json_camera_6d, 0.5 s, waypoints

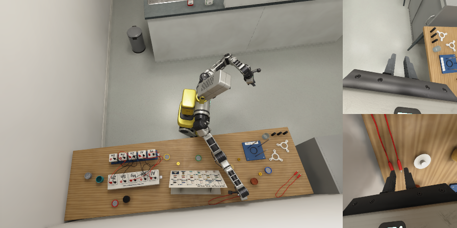R 549 626 1463, 22 37 90, -26 -87 42, 23. L 711 -263 1567, 64 40 65, -16 90 -40, 23. Base. Camera 2467, -5 -42 -91
{"right": {"position": [0.549, 0.626, 1.463], "rotation": [-0.942, 0.322, 0.094, -0.257, -0.873, 0.415], "gripper": 0.023}, "left": {"position": [0.711, -0.263, 1.567], "rotation": [0.752, -0.153, -0.641, -0.158, 0.903, -0.400], "gripper": 0.023}, "base": [0.000, 0.000, 0.000]}

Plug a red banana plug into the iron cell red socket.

{"right": {"position": [0.566, 0.646, 1.514], "rotation": [-0.939, 0.332, 0.089, -0.268, -0.869, 0.415], "gripper": 0.023}, "left": {"position": [0.711, -0.263, 1.567], "rotation": [0.752, -0.153, -0.641, -0.158, 0.903, -0.400], "gripper": 0.023}, "base": [0.000, 0.000, 0.000]}
